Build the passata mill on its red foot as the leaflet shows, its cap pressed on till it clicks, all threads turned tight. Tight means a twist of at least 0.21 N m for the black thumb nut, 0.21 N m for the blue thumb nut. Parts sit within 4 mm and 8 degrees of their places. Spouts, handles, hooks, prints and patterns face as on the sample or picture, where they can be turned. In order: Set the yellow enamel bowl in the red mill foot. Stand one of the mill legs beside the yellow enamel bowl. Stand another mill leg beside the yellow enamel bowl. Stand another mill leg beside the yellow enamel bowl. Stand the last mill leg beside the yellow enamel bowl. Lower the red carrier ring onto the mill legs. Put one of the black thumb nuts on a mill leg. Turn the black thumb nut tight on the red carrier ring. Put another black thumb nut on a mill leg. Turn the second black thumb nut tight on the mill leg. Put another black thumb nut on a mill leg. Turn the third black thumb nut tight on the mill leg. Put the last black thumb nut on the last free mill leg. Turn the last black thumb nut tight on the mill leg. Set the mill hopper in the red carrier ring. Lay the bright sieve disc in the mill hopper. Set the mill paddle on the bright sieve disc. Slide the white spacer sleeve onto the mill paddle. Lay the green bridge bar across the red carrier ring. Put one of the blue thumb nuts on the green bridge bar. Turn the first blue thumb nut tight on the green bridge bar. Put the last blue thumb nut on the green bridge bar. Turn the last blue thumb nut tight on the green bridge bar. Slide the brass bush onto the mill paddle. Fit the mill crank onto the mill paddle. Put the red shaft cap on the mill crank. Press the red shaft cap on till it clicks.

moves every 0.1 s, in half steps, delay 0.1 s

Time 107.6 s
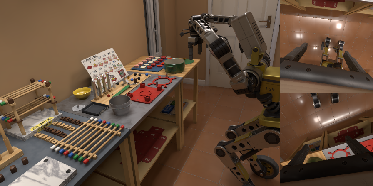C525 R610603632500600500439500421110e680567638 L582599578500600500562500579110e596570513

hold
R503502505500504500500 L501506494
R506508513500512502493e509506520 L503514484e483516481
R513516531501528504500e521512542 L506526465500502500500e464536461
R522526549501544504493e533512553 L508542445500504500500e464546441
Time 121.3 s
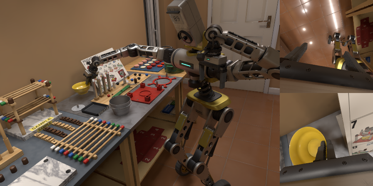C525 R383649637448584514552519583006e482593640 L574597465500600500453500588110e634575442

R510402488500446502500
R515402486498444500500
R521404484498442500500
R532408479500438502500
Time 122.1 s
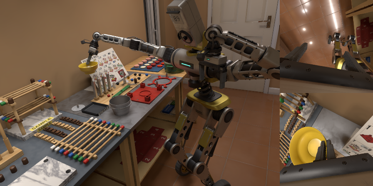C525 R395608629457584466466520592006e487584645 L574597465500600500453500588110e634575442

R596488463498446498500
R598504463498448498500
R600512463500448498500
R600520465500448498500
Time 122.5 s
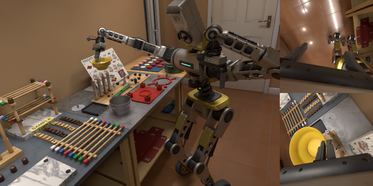C525 R415603621476584451430520569006e494588653 L574597465500600500453500588110e634575442

R598528465498448498500
R596536467499446496500
R593544470501446496500
R591550472500448498500
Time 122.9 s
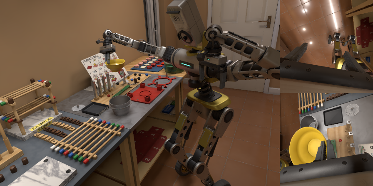C525 R437609614497584446409520536006e501596660 L574597465500600500453500588110e634575442

R589554471501448496500
R584558475501450496500
R582564476500450498500e523522510
R581566478500450498500e521522510
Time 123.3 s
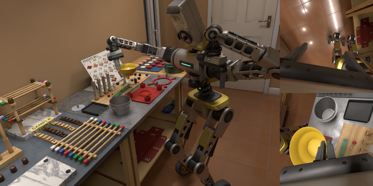C525 R456620608518584449402520498006e507601664 L574597465500600500453500588110e634575442

R579566478503450496500e515518507
R577566479503450496500
R573566481500450498500
R568568484500452498500
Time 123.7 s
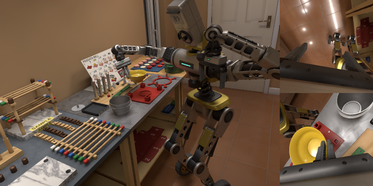C525 R473635603536585461410520461006e510605666 L574597465500600500453500588110e634576442

R559570486500454498500
R538568493500464498500
R516562499502476498500
R504546501
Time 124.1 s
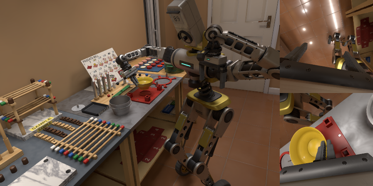C525 R485649600547584474427520435006e510604666 L574597465500600500453500588110e634576442

R500528500500498500500
R500514502
hold
hold
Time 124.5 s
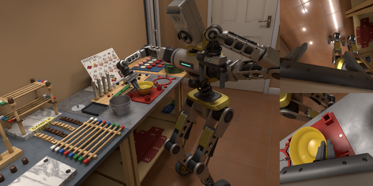C525 R486658601549584478432521429006e508603665 L574597465500600500453500588110e634576442

R498498500502500498500
hold
R500498500
R502498500
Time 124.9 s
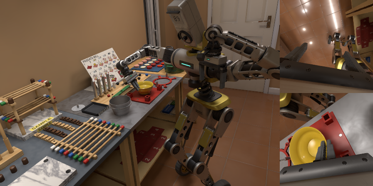C525 R486658601549584478432521429006e508603665 L574597465500600500453500588110e634576442

R502500500498500498500
R502504500497500495500
R502508500
R502512500
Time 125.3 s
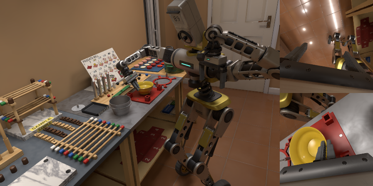C525 R486658601550583477433521429006e508603665 L574597465500600500453500588110e634576442

R500514500
R500512500
R500506500
hold
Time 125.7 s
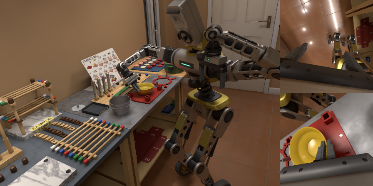C525 R487661601551583477433521429006e508603665 L574597465500600500453500588110e634576442

hold
R500502500498500500512
hold
R500500500500500500500
hold
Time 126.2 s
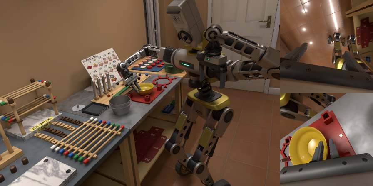C525 R487662601551583476433521429018e508603665 L574597465500600500453500588110e634576442

R500500500
hold
hold
R500488500
R500472500
